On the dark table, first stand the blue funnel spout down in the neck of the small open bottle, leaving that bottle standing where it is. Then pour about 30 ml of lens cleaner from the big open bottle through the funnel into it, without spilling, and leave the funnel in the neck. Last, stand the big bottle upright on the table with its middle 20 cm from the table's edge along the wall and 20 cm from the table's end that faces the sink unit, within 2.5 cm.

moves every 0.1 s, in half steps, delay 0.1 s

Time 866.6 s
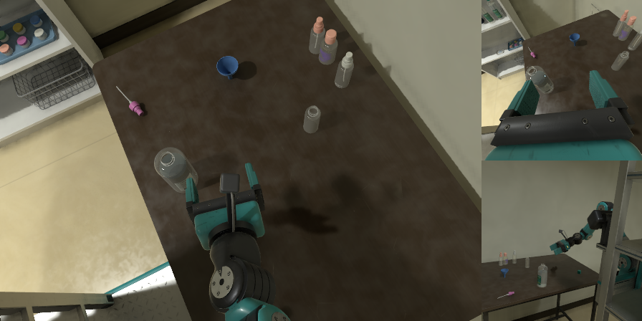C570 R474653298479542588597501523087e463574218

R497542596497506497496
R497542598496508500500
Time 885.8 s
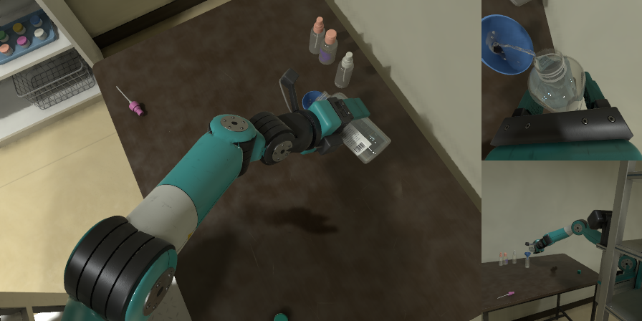C570 R533669328577552538547415522062e456604256

hold
hold
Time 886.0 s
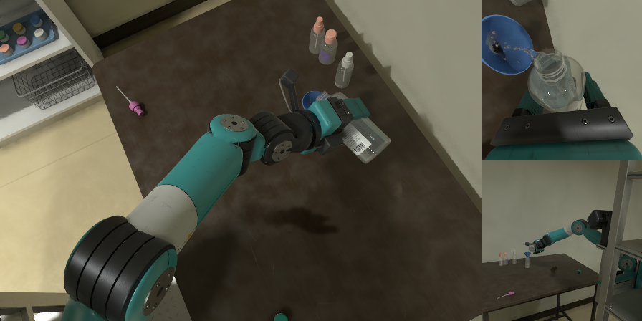C570 R533669328577552538547414522062e456604256

hold
R500498500497500499500
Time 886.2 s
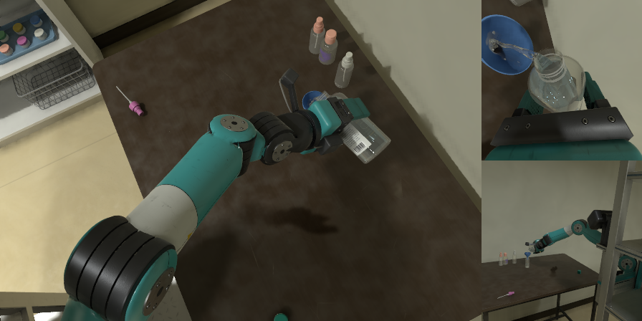C570 R533669328577552538547414522062e456604256

hold
hold
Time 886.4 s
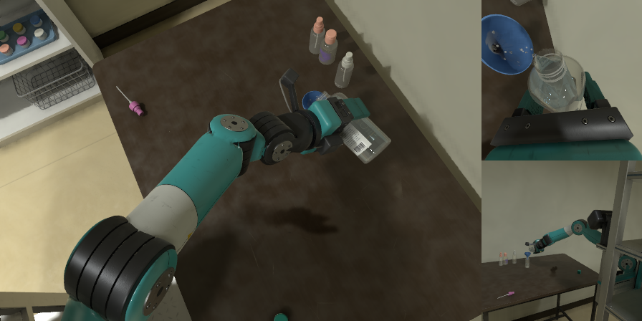C570 R533668328577552538547415522062e456604256

hold
hold
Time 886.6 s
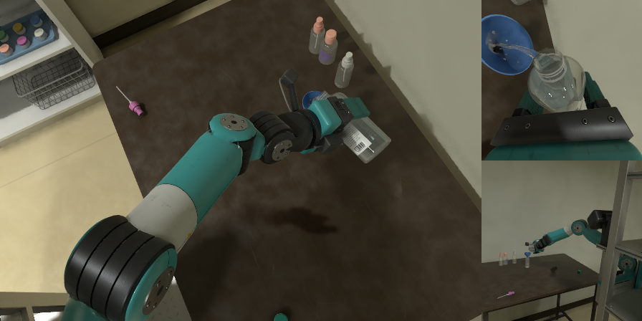C570 R533669328577552537547415523062e456604256

hold
hold
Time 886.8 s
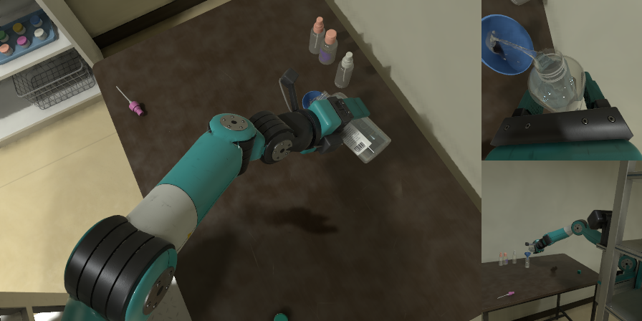C570 R533669328577552537547415523062e456604256

hold
R500498500503500501500
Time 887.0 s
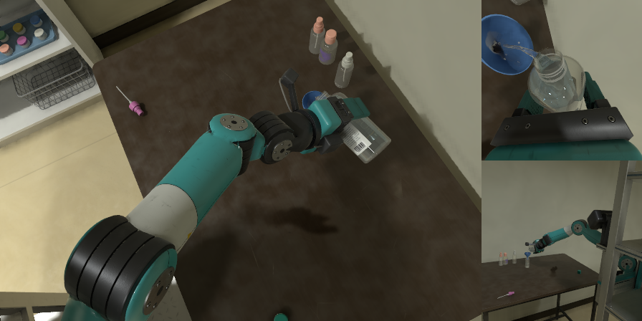C570 R533669328577552537547415523062e456604256

R498500501503500503500
R497502499507500506500
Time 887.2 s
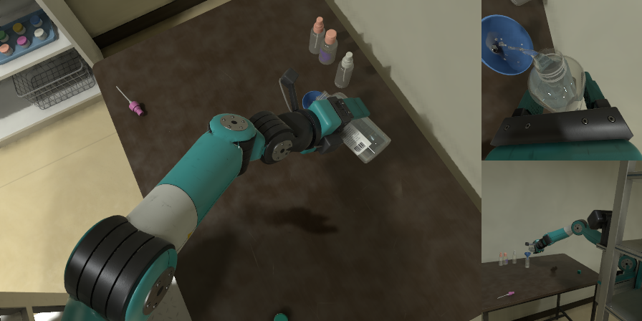C570 R533669328577552538547415522062e456604256

R498502501511500511500
R500502500517500515500
